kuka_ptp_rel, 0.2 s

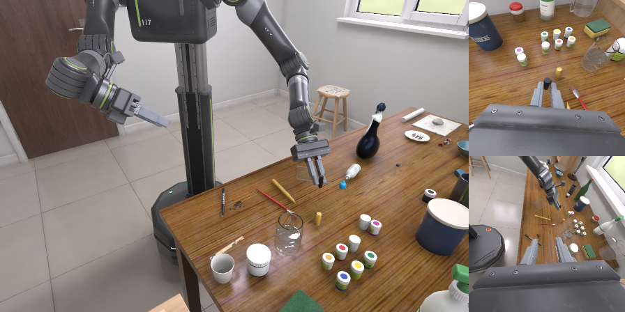R joints 61 -12 38 56 -97 -115, 573 150 325, -38 72 -58, 67 65 37, 36. L joints -14 40 88 9 -34 38, 429 569 97, 64 35 -68, 42 -90 -6, 13. Torso joints 846. Camera 1149 444 626, -83 -16 -54, -19 98 0

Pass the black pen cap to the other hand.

R: PTP_REL {A1 -0.31, A2 -1.14, A3 -1.09, A4 -0.90, A5 1.46, A6 -0.66}
L: PTP_REL {A1 -0.35, A2 -1.31, A3 6.47, A4 2.23, A5 -2.96, A6 -9.19}
L: GRIP(0.0)
